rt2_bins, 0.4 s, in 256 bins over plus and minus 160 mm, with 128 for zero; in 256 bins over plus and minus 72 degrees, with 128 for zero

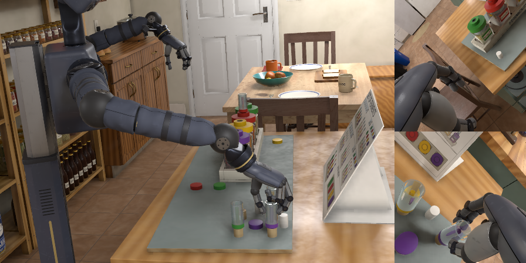R 460 -681 87, 0 0 -100, 97 -25 0, 24, tips 16 28 124, 24 68 125, 6 66 125, -10 40 64, -21 39 58. L 462 411 285, 1 0 -100, -76 64 -1, 56, tips 16 -11 124, 23 -82 126, 6 -82 125, -10 -40 66, -21 -39 59. Base. Camera 29 -1897 669, 20 94 -28, 97 -23 -8

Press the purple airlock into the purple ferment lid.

0 129 135 170 128 128 129 232 128 125 130 129 128 128 128 128 128 128 128 125 129 129 127 128 128 128 128 128 128 107 128 128 128 128 128 128 128 128 128 128 128 128 128 128 128 128 128 128
